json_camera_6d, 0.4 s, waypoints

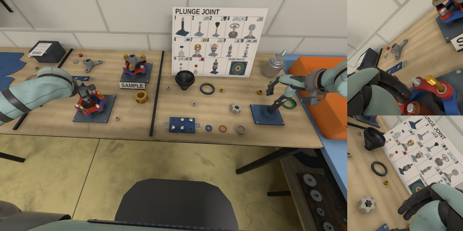R 347 -64 479, 1 52 86, -28 -82 50, 25, tips 13 21 105, 18 58 106, 4 58 105. L -367 -78 586, -1 51 86, 45 77 -45, 30, tips 13 -18 105, 18 -60 106, 3 -61 106. Base. Camera 542, -1 -52 -86
{"right": {"position": [0.347, -0.064, 0.479], "rotation": [-0.959, 0.248, -0.141, -0.285, -0.818, 0.499], "gripper": 0.025, "thumb": [0.013, 0.021, 0.105], "index": [0.018, 0.058, 0.106], "middle": [0.004, 0.058, 0.105]}, "left": {"position": [-0.367, -0.078, 0.586], "rotation": [0.894, -0.378, 0.241, 0.448, 0.770, -0.454], "gripper": 0.030, "thumb": [0.013, -0.018, 0.105], "index": [0.018, -0.060, 0.106], "middle": [0.003, -0.061, 0.106]}, "base": [0.000, 0.000, 0.000]}

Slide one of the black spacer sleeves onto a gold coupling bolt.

{"right": {"position": [0.347, -0.064, 0.479], "rotation": [-0.959, 0.247, -0.141, -0.285, -0.819, 0.499], "gripper": 0.026, "thumb": [0.013, 0.020, 0.105], "index": [0.018, 0.058, 0.106], "middle": [0.004, 0.058, 0.105]}, "left": {"position": [-0.416, -0.144, 0.575], "rotation": [0.908, -0.356, 0.220, 0.419, 0.779, -0.466], "gripper": 0.029, "thumb": [0.013, -0.019, 0.105], "index": [0.018, -0.060, 0.106], "middle": [0.003, -0.060, 0.106]}, "base": [0.000, 0.000, 0.000]}
